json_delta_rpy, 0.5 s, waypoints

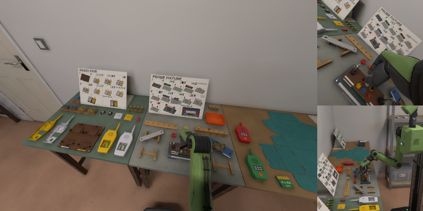R 471 -123 92, 4 0 -100, 99 11 4, 3, tips 15 33 124, 16 59 125, 6 43 74, -10 40 66. Base. Camera 132 2 699, 73 2 -69, 2 -100 0

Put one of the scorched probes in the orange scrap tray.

{"arm": {"position": {"x": 1.1, "y": -0.2, "z": -9.1}, "rotation": {"roll": 0.0, "pitch": 0.1, "yaw": 0.0}, "grip": 0.06, "thumb": {"thumb_x": -0.2, "thumb_y": -1.3, "thumb_z": 0.4}, "index": {"index_x": -0.9, "index_y": 2.1, "index_z": 0.3}, "middle": {"middle_x": 0.0, "middle_y": 0.0, "middle_z": 0.1}, "ring": {"ring_x": 0.0, "ring_y": 0.0, "ring_z": 0.1}}}
